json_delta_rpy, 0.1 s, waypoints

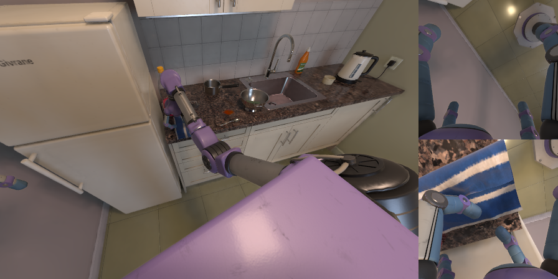R 704 -195 52, 0 1 -100, -17 98 1, 41, tips 0 -29 162, 143 0 160, 0 32 163, -142 0 161. L 444 406 289, 0 0 -100, 0 -100 0, 195, tips 0 110 179, 110 0 179, 0 -110 179, -110 0 179. Camera 88 -39 617, 57 -33 -75, -50 -87 0

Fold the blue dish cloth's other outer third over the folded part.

{"right": {"position": {"x": -4.4, "y": 0.3, "z": -1.7}, "rotation": {"roll": 0.0, "pitch": 0.1, "yaw": -12.1}, "grip": 0.23, "thumb": {"thumb_x": 0.0, "thumb_y": -2.8, "thumb_z": 0.5}, "index": {"index_x": 3.5, "index_y": 0.0, "index_z": -3.6}, "middle": {"middle_x": 0.0, "middle_y": 0.5, "middle_z": -0.1}, "ring": {"ring_x": -5.1, "ring_y": 0.0, "ring_z": -4.1}}, "left": {"position": {"x": 0.1, "y": 0.1, "z": 0.0}}}
